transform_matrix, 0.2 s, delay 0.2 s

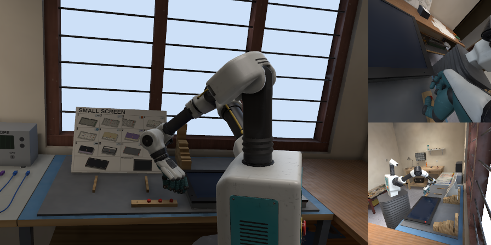R 361 -370 870, -1 -1 -100, -98 17 0, 10, tips 17 29 106, 18 65 108, 6 43 74, -9 40 66, -21 39 60. Base. Camera -15 669 1433, 32 -91 -25, -93 -35 8
matrix: -0.173 -0.985 -0.007 0.361 -0.985 0.173 -0.012 -0.370 0.013 0.005 -1.000 0.870; gripper: 0.010; thumb: 0.017 0.029 0.106; index: 0.018 0.065 0.108; middle: 0.006 0.043 0.074; ring: -0.009 0.040 0.066; little: -0.021 0.039 0.060
base: 0.000 0.000 0.000

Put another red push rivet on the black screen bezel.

matrix: -0.257 -0.966 0.003 0.364 -0.966 0.257 0.000 -0.347 0.000 -0.003 -1.000 0.859; gripper: 0.011; thumb: 0.017 0.028 0.107; ring: -0.009 0.040 0.065
